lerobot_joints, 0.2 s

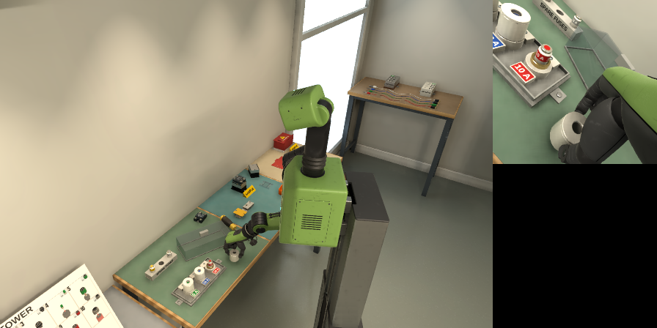R joints -32 18 120 -52 26, 306 -245 35, 0 0 -100, 98 -19 0, 22, tips 15 20 124, 15 70 125, 7 44 68, -10 41 61. Torso joints 874. Base. Camera 159 895 1219, 8 -84 -53, -99 -10 2
{"j1.pos": -32.2, "j2.pos": 17.9, "j3.pos": 119.5, "j4.pos": -52.0, "j5.pos": 25.6, "grip.pos": 22, "thumb_x.pos": 14.9, "thumb_y.pos": 20.4, "thumb_z.pos": 124.0, "index_x.pos": 15.2, "index_y.pos": 70.1, "index_z.pos": 124.9, "middle_x.pos": 6.5, "middle_y.pos": 43.7, "middle_z.pos": 68.1, "ring_x.pos": -9.8, "ring_y.pos": 40.5, "ring_z.pos": 60.6, "t1.pos": 874.0, "forward.pos": 0.0, "left.pos": 0.0, "turn_left.pos": 0.0}

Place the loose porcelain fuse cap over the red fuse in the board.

{"j1.pos": -32.8, "j2.pos": 19.8, "j3.pos": 126.2, "j4.pos": -58.5, "j5.pos": 28.5, "grip.pos": 7, "thumb_x.pos": 16.9, "thumb_y.pos": 41.9, "thumb_z.pos": 118.9, "index_x.pos": 17.9, "index_y.pos": 50.1, "index_z.pos": 119.0, "middle_x.pos": 6.5, "middle_y.pos": 43.7, "middle_z.pos": 65.6, "ring_x.pos": -9.9, "ring_y.pos": 41.1, "ring_z.pos": 57.9, "t1.pos": 874.0, "forward.pos": -0.1, "left.pos": 0.0, "turn_left.pos": 0.0}
